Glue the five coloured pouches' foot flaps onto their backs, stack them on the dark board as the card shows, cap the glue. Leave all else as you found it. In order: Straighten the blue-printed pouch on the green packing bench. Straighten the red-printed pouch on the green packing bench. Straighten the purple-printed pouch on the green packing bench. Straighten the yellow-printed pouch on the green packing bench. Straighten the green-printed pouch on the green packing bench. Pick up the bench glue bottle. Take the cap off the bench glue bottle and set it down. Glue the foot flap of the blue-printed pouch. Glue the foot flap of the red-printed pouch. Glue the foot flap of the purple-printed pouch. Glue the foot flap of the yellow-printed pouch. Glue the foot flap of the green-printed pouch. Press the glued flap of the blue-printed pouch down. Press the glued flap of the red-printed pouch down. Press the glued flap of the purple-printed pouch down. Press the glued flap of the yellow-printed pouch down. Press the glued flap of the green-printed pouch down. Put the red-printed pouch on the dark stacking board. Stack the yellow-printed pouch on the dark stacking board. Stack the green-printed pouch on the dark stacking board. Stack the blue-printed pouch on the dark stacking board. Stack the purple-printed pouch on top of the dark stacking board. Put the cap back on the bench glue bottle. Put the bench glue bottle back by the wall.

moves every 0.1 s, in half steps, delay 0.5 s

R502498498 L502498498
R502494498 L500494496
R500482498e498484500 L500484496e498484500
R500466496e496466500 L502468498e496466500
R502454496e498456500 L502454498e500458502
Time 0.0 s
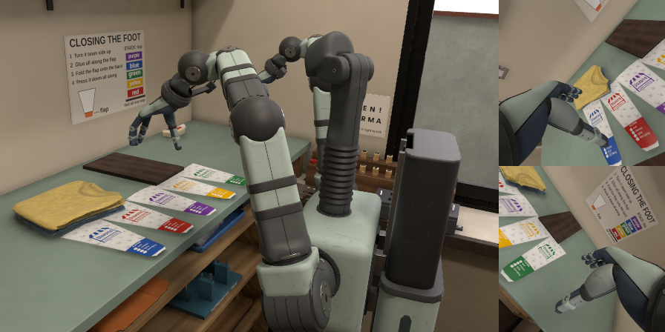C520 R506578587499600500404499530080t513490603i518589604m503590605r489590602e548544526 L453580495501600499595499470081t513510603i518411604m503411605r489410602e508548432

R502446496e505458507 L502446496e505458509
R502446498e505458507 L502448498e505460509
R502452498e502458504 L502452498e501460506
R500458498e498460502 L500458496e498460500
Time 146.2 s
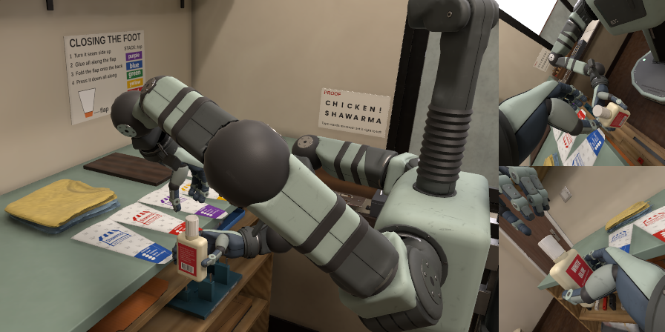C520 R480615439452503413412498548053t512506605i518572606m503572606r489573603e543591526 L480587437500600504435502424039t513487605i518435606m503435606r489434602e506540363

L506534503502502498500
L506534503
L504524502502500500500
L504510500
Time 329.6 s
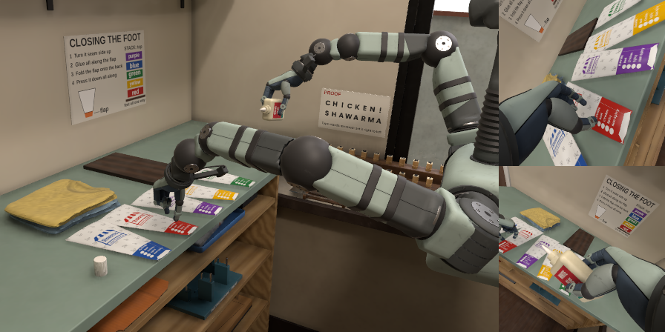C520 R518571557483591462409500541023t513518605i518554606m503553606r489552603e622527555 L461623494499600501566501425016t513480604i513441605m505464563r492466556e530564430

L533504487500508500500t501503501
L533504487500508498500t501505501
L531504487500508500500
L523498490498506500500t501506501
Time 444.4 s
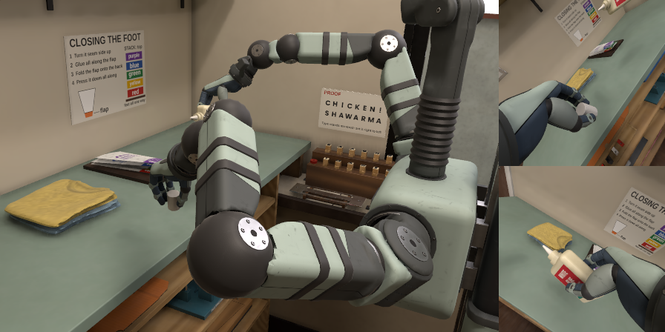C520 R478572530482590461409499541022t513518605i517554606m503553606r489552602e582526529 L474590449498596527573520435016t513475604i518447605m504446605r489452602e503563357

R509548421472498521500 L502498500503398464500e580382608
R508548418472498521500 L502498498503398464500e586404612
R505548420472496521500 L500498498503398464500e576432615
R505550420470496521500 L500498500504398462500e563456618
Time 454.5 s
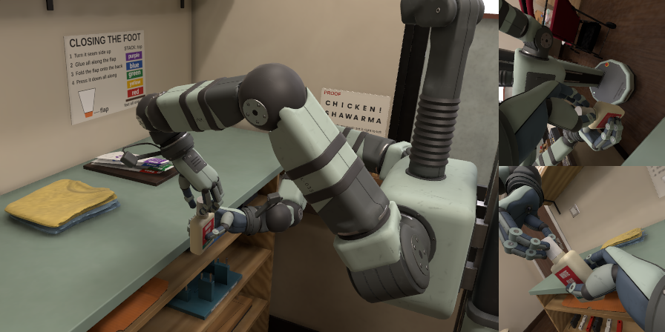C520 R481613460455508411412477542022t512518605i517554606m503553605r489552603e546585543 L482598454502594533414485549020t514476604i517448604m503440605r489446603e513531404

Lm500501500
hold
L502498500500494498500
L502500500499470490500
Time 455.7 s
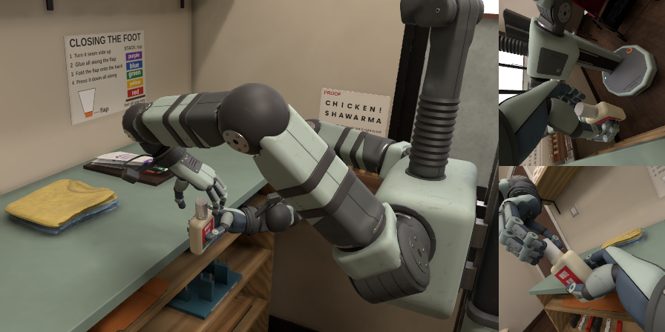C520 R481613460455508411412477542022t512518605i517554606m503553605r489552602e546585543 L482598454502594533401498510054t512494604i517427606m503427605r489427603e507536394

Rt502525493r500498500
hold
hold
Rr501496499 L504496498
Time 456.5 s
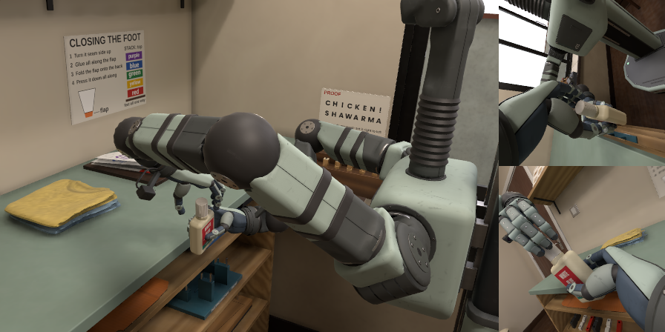C520 R481613460455508411412476542022t512518605i517554606m503553605r489552603e546585543 L482598454502594533405512473054t512494604i517427606m503427605r489427603e504542380

Lt500490500i500510500m500511500r500511499
Lt500490500i500511500m500512500r500511499
Lt500489500i500511500r500508500
Lt500495500i500507500m500506500
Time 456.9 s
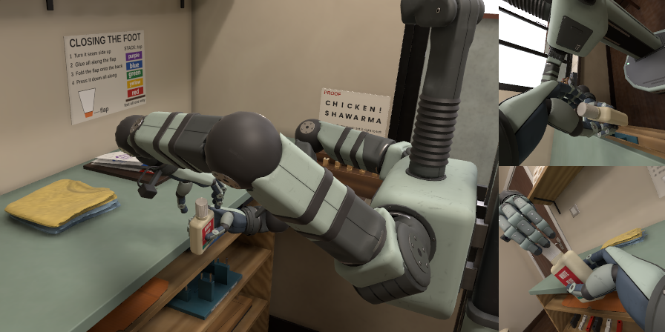C520 R481613460455508411412476542022t512518605i517553606m503553605r489552603e546585543 L483597454502594533405512473048t513490605i517429606m503430605r489430603e505542380

Lm500501499r500504500
Lt501492497i500506498m500504498r500507500
Lt502484495i500510497m500505498
Lt502478491i500513495m501507497
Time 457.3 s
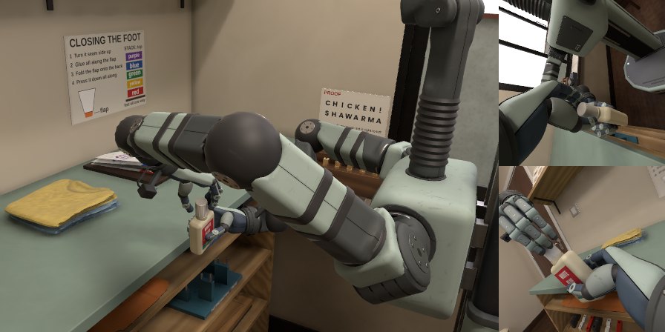C520 R481613460455508411412476542022t512518605i517553606m503553605r489552603e546585543 L483597454502594533405512473023t513479605i517442606m503444606r489443602e505542380

Lt502479492
Li499514495m501508497r500501500
hold
hold
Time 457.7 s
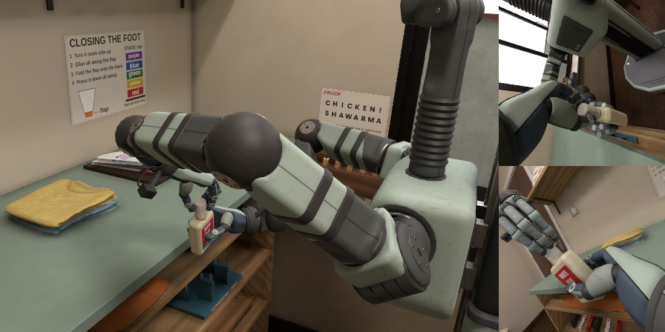C520 R481613460455508411412477542022t512518605i517554606m503553605r489551603e546585543 L483597454502594533405512473018t513476605i517446606m503446605r489450602e505542380

L502498500501540516500
L502498502501574528500
L504498504500554520500
L504498502499520506500
Ri500486495m501495498r500497499 Lt495480492m500505498
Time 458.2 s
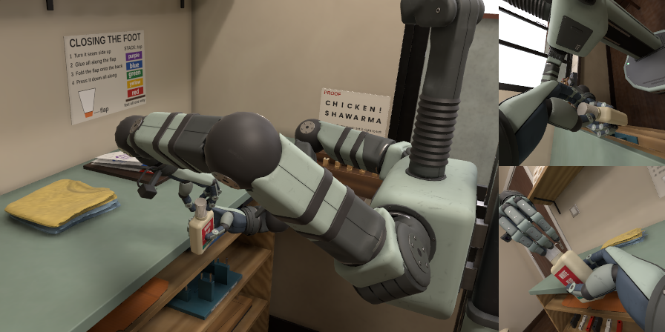C520 R481613460455508411412476542022t512518605i517554606m503553605r489552603e545585543 L483597454502594533405512473016t513475604i518446605m504446605r489453602e505542380

hold
L502498498500494500500
L502498500501468490500t494481493i500515495
L502498500500444480500
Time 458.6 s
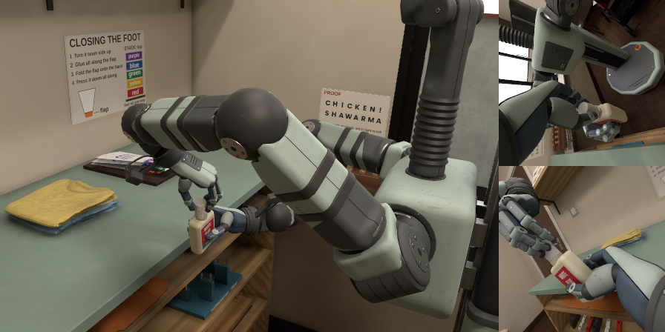C520 R481613461455508411413476542022t512518605i517553606m503553605r489551603e545585543 L483597454502594533400500508015t518475604i517445606m503448605r489453602e507537390

L502500496499458484500
L502500498501484494500
Lm501508497
hold
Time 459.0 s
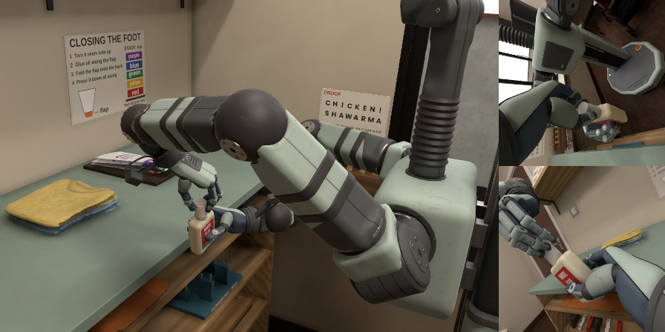C520 R481613460455508411413476542022t512518605i518553606m504553605r489551603e545585543 L483597454502594533400501503015t517474604i517445606m503448605r489453602e507537390

hold
L502498498
hold
L502498498
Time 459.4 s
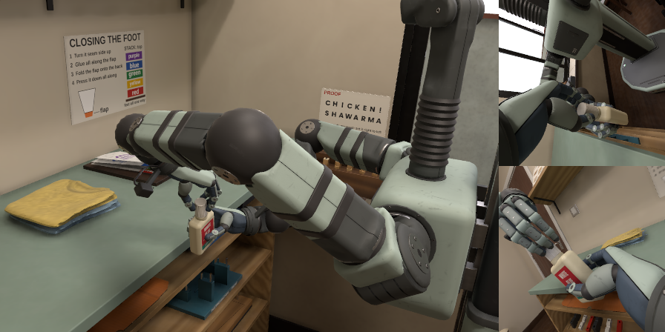C520 R481613460455508411412477542022t512518605i518553606m504553605r489551603e545585543 L483597454502594534403510479016t512474604i518446606m503446605r489453602e505541381

hold
hold
R503502492484498499500 L502498502484500499500
R504506482468498497500 L501496506468500497500
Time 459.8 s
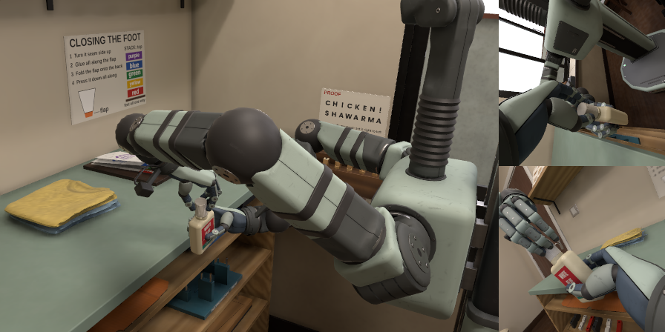C520 R481613460455508411412477542022t512518605i518553606m504553605r489551603e546585543 L483597454502594534403510479016t512474604i518446606m503446605r489453602e505541381

R506508480462500496500t503525493 L503498510460500496500
R506506482464502497500t502519495i500490496m500496499r500498499 L503498508464500497500
R505502488478500498500t500507499i500496499m500499500r500499500 L504498502478500498500t501481493
R503500494492500499500t499500500i500501500m500501500r500501500
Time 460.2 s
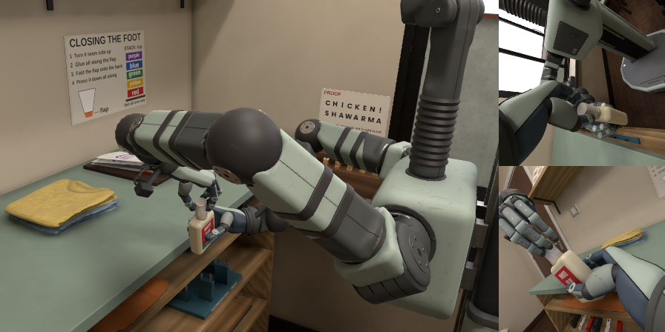C520 R481613460455507411412477543022t512518605i518553606m504553605r489551603e545585543 L483597454503595533403510479016t512474604i518446606m503446605r489453602e505541381

R502498498t500499500 L502498498
Ri500501500m500501500r500501500
Rt500500499i500501500m500501500r500501500
Rt500498500i500503500m500503500r500503500
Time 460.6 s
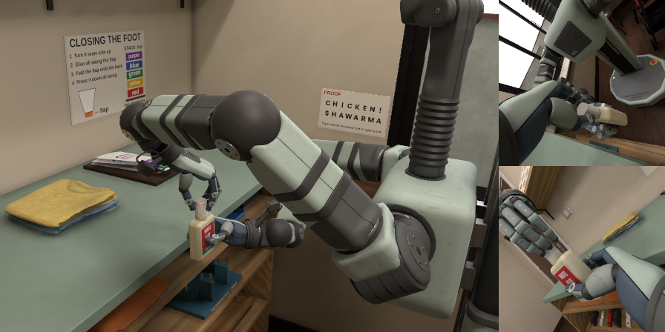C520 R482614456455485412412492546023t513518605i518553606m504553605r489552603e543597539 L483597455505600507403507477016t512474604i518446606m503446605r489453602e505538393

Rt500495500i500508500m500507500r500508499
Rt500494500i500510500m500510500r501509499
Rt501493500i500511500m500512500r501512500
Rt501492499i500510499m500512499r500513500
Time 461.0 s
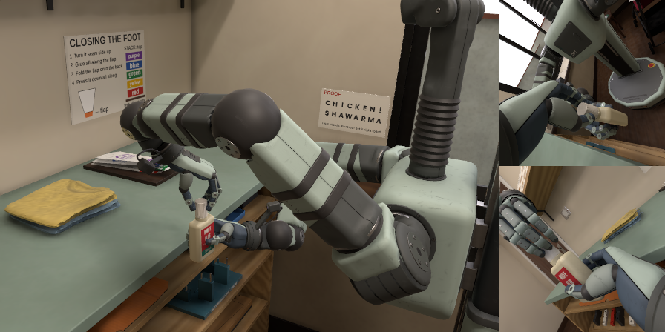C520 R482614456455484412412492547027t512515605i518555606m504554605r489553603e542599538 L483597454506600506403507477016t512474604i518446606m503446605r489453602e505538395

Rt500491500i500510500m500511500r500513500
Rt500490500i500511500m500511500r500513500 Lt503481493
Rt500490500i500511500m500511500r500512500
Rt500490499i500511499m500511500r500511500
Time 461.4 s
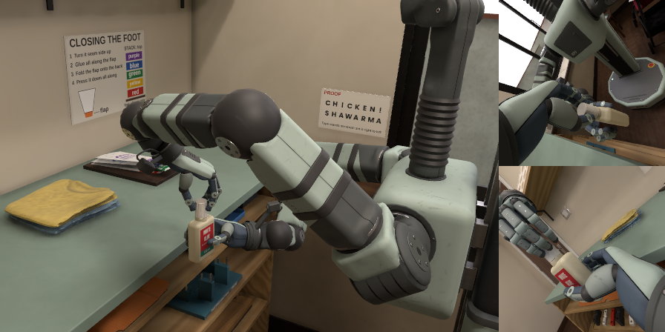C520 R482614456455484412412492547040t512511605i518564606m503563606r489561602e542599538 L483597454506600506403507477016t512474604i518446606m503446605r489453602e505538395

Rt500494499
Rt500498500
hold
R504498500502500498500
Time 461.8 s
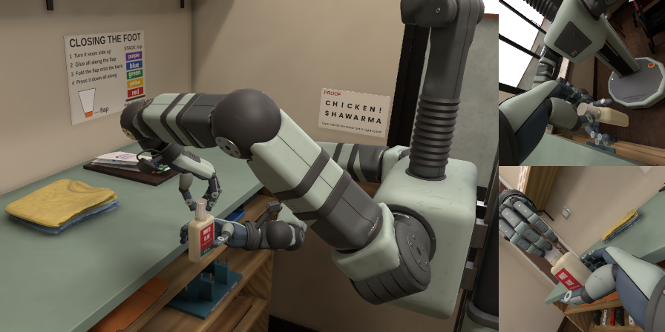C520 R482614456455484412412492547065t512499605i518577606m503577605r490578603e542598538 L483597454505600506403507477016t512475604i518446606m503446605r489453602e505538395

R506498501509500493500
R508500501515500485500
R508498501518500482500
R508498503518500482500 L502498500500492500500
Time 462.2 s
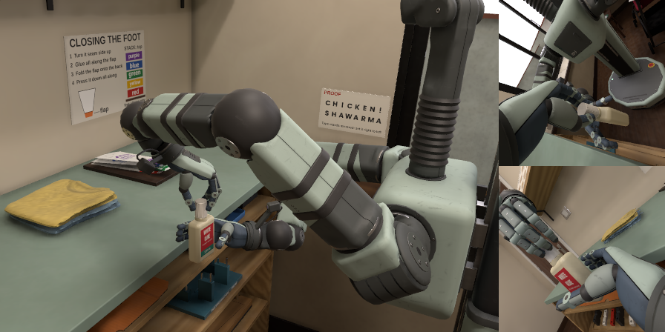C520 R482614456455484412412492547080t512492604i518586605m503586605r490586603e542598538 L483597454505600506403507477016t512475604i518446606m503446605r489453602e505538395

L502498500498456498500
R504498500504500496500 L502496498496418496500
L502496496495400493500
L502496498495396493500
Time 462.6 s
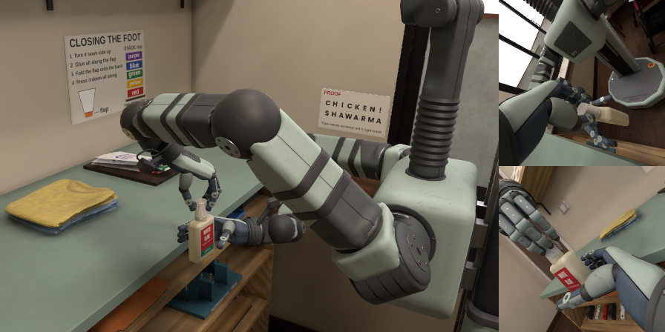C520 R483614456454494411411495546080t512493604i518586605m503586605r490586603e543593540 L483597454505600506403507477016t512475604i518446606m503446605r489453602e505538395

L502496500495396493500
L502496500495396493500
L504496500496398496500
L504498502496404496500
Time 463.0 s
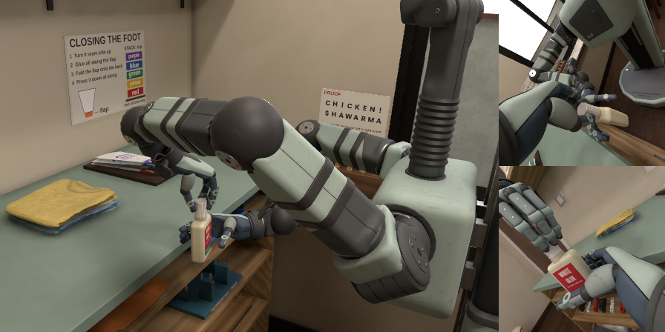C520 R483615456454503411411498546080t512493604i518586605m503586605r490586603e544585541 L483597454505600505421507439016t512475604i518446606m503446605r489453602e506539386

R504500500 L502498502498438498500
L500496502
Lt503481493m501509496
L502498500500500500500
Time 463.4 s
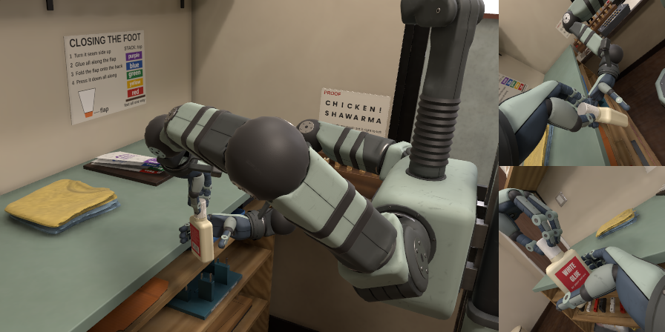C520 R483614456454503411411498546080t512493604i518586605m503586605r490586603e544584541 L483597454506600505487506401016t512475604i518446606m503446605r489453602e512540369

hold
hold
hold
hold
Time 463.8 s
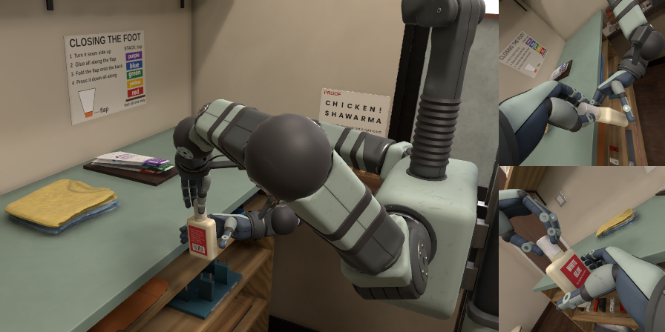C520 R483615456454503411411498546080t512493604i518586605m503586605r490586603e544585541 L483597454505600506524504403016t512475604i518446606m503446605r489453602e517538365

R502500502
L502498502
hold
hold
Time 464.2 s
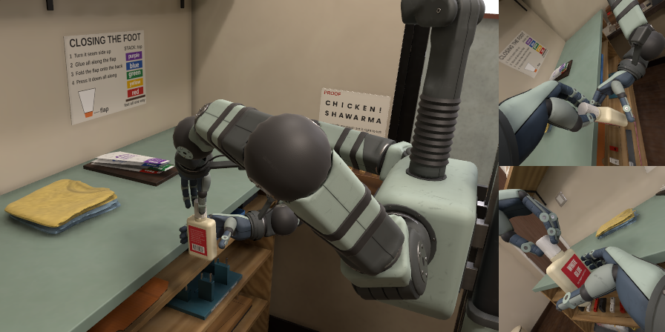C520 R483615456454503411411498546080t512493604i518586605m503586605r490586603e544585541 L483597454505600506524504403016t514475604i518446606m504447605r489453602e517538365

hold
R506498501503500494500
R508496501505500490500t500503501i500497501m500499500r500499500
R508494501503502492500t500506500i500493500m500495499r500496500 L504496500
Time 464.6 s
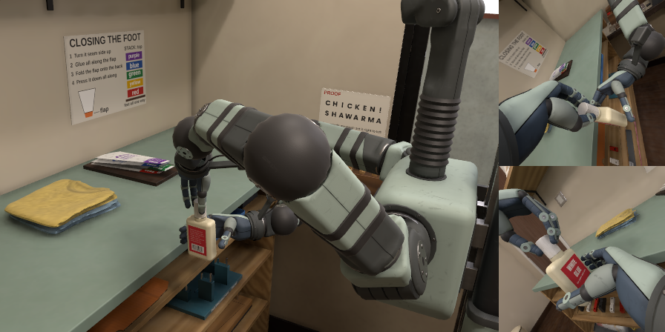C520 R483615456454503411411498546080t512493604i518586605m503586605r490586603e544585541 L483597455505600506524504403016t514475604i518446606m504447605r489453602e517538365

Rt500509500i500490500m500492500r500493500
R502500500500500500500t500511500i500490500m500490500r500490500
Rt500510500i500490500m500489501r500489500
Rt500510500i500489500m500489500r500489500
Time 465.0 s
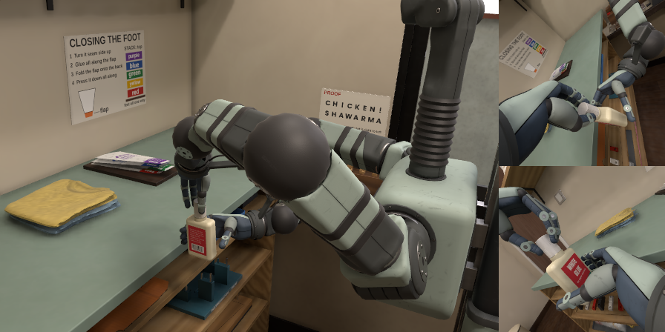C520 R484615457454505411411500546080t512493604i518586605m503586605r490586603e545583542 L483597455505600506524504403016t514475604i518446606m504447605r489453602e517538365

Rt500500499i500501500m500497500r500494500
Rt500506500i500499500m500502500
Rt500513500i499496500m500501500r500500499
Rt500517499i499492499m500498499
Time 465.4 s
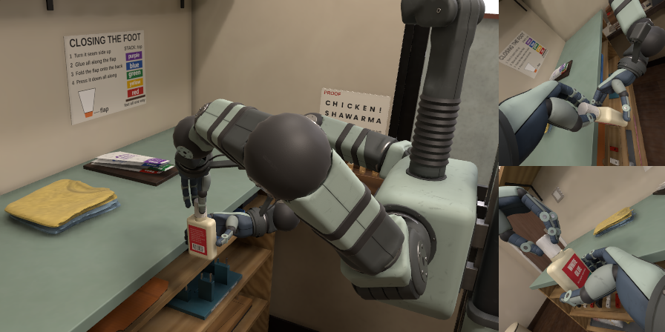C520 R484615457454507412412502547059t513503605i518575605m503577605r490577603e545580542 L483597455505600506524504403016t514475604i518446606m504447605r489453602e517538365

Rt500515499i500492500
Rt501515499i500491500m500495499r500497500
hold
Ri500490500 Li499515495m500508497
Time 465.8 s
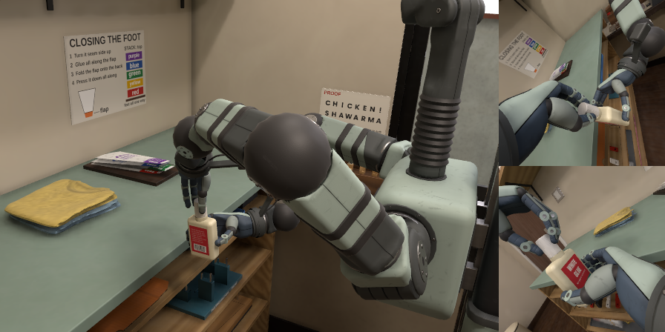C520 R484615457454507412412502547055t513505604i518573605m503573606r490571603e545580542 L483597455505600506524504403016t514475604i518446606m504447605r489453602e517538365

Rm500496500
Lt501485495i499511496m500506498
Lt500495499i499504499m500502499
Lt500501500i500499500m500499500
Lr500499500
Li500499500m500499500r500498500
Lt500500499i500499500m500499500
Lt500502500i500497500m501497500r500496500
Lt500507500i500494500m500493500r500492500
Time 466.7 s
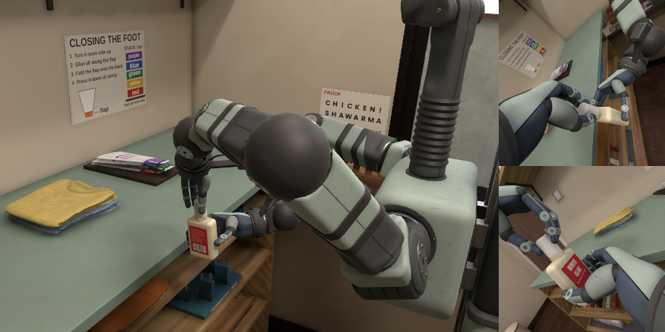C520 R484615457454507412411502547053t513507605i518572606m503573605r489572602e545580542 L483597455505600506524504403018t514477605i518445606m504446605r489453602e517538365

Lt499509500i499492499m500491499r500487500
Li499493500m499493500r500490500
Lr500490500
Li500498500
L502494500
L502470498r500499500
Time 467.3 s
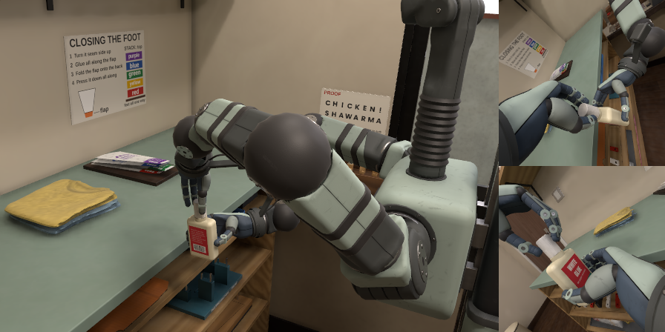C520 R484615457454507412412502547053t513507605i518573606m503573605r489572602e545580542 L483597455505600506524504403025t514479604i519441606m504442605r489448602e517538365

L500448498e502498498
Re505512509 L502460498e494504499
Re510528519 L502486498
R504498502e514530521 L500496500
